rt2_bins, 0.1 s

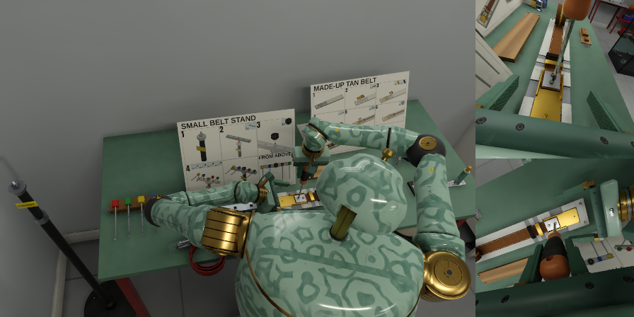R 426 53 184, 0 0 -100, -27 96 0, 33. L 412 83 43, 35 -84 -42, -92 -38 0, 110. Base. Camera -340 147 1188, 61 11 -79, 21 -98 3

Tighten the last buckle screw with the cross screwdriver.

0 128 129 128 128 126 84 255 128 128 128 128 128 128 1 128 128 128
